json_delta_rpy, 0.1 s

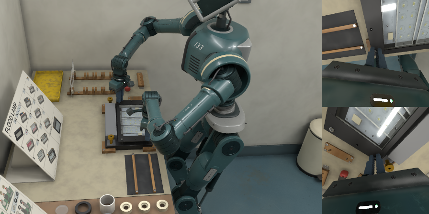R 417 -201 65, 1 0 -100, 64 77 0, 7. L 301 89 64, 1 0 -100, -37 -93 0, 8. Base. Camera 461 1297 1124, -14 -80 -59, -99 12 7

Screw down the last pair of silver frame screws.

{"right": {"rotation": {"roll": 0.1, "pitch": 0.0, "yaw": -11.9}, "grip": 0.00}, "left": {"rotation": {"roll": 0.3, "pitch": 0.0, "yaw": -12.8}, "grip": 0.00}}
